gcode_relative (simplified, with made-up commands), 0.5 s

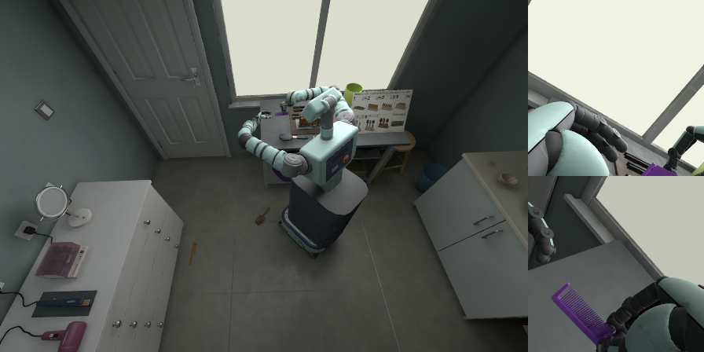R 549 -174 932, -3 14 -99, 88 -47 -9, 0, tips 12 34 104, 18 45 105, 4 46 105. L 596 -84 942, -46 -88 -13, -89 46 4, 26, tips 12 -20 105, 17 -58 105, 3 -59 105. Base. Camera -330 769 1996, 44 -36 -82, -67 -74 -4

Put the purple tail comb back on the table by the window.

T2 G91 G1 X0.8 Y3.3 Z0.3 A0.0 B0.0 C0.0 S26.2
